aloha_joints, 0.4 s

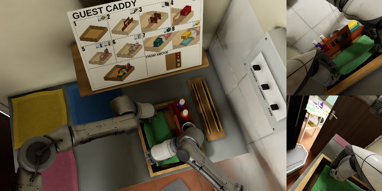R joints 46 47 -45 103 104 -74 -60, 548 -125 913, -5 13 -99, -36 92 14, 2, tips 17 41 134, 25 59 136, 7 59 136, -11 59 132. L joints 89 24 -101 72 106 -32 -10, 717 -61 914, -3 8 -100, -35 93 9, 7, tips 17 -41 133, 25 -64 135, 6 -64 134, -11 -64 131. Torso joints 773. Base. Camera 415 -76 2083, 34 3 -94, 11 -99 1
[1.557, 0.418, -1.755, 1.264, 1.853, -0.565, -0.179, 0.07, 0.017, -0.041, 0.133, 0.025, -0.064, 0.135, 0.006, -0.064, 0.134, -0.011, -0.064, 0.131, 0.796, 0.823, -0.794, 1.806, 1.809, -1.300, -1.039, 0.02, 0.017, 0.041, 0.134, 0.025, 0.059, 0.136, 0.007, 0.059, 0.136, -0.011, 0.059, 0.132, 0.773, 0.000, 0.000, 0.000]

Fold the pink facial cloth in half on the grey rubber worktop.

[1.574, 0.470, -1.744, 1.334, 1.840, -0.529, -0.156, 0.23, 0.015, -0.030, 0.134, 0.025, -0.072, 0.135, 0.006, -0.071, 0.135, -0.011, -0.072, 0.131, 0.842, 0.847, -0.813, 1.853, 1.801, -1.300, -0.974, 0.13, 0.016, 0.034, 0.135, 0.025, 0.067, 0.136, 0.006, 0.067, 0.136, -0.011, 0.067, 0.132, 0.772, 0.000, 0.000, 0.000]
